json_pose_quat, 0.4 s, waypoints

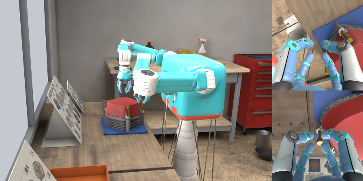R 361 -152 1000, -1 0 -100, 70 71 0, 23, tips 0 -18 123, 18 0 123, 0 18 123, -19 0 124. L 297 93 1016, -1 1 -100, 95 30 0, 25, tips 0 19 123, 19 0 123, 0 -20 123, -19 0 123. Base. Camera 600 1528 1469, -18 -95 -26, -98 17 3
{"right": {"position": [0.361, -0.152, 1.000], "rotation": [0.003, -0.380, -0.925, 0.000], "gripper": 0.023, "thumb": [0.000, -0.018, 0.123], "index": [0.018, 0.000, 0.123], "middle": [0.000, 0.018, 0.123], "ring": [-0.019, 0.000, 0.124]}, "left": {"position": [0.297, 0.093, 1.016], "rotation": [0.006, -0.591, -0.807, -0.003], "gripper": 0.025, "thumb": [0.000, 0.019, 0.123], "index": [0.019, 0.000, 0.123], "middle": [0.000, -0.020, 0.123], "ring": [-0.019, 0.000, 0.123]}, "base": [0.000, 0.000, 0.000]}

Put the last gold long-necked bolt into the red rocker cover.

{"right": {"position": [0.424, -0.238, 0.960], "rotation": [0.006, -0.157, -0.988, 0.001], "index": [0.019, 0.000, 0.123]}, "left": {"position": [0.279, 0.006, 1.014], "rotation": [0.004, -0.502, -0.865, -0.003], "middle": [0.000, -0.020, 0.124], "ring": [-0.020, 0.000, 0.123]}}
